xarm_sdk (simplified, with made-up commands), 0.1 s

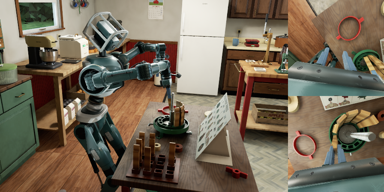R 465 36 220, 21 0 -98, 1 -100 0, 11. L 360 289 282, 1 0 -100, 74 -68 1, 44. Base. Camera 616 -1592 799, -18 92 -34, 98 20 2
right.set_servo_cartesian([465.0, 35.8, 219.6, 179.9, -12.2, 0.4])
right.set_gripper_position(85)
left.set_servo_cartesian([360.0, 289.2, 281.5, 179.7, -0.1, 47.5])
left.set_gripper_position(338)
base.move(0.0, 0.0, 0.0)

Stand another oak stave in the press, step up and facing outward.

right.set_servo_cartesian([465.8, 34.0, 212.6, 180.0, -12.2, 0.4])
right.set_gripper_position(0)
left.set_servo_cartesian([360.0, 289.1, 281.6, 179.7, -0.1, 47.5])
base.move(0.0, 0.1, 0.0)
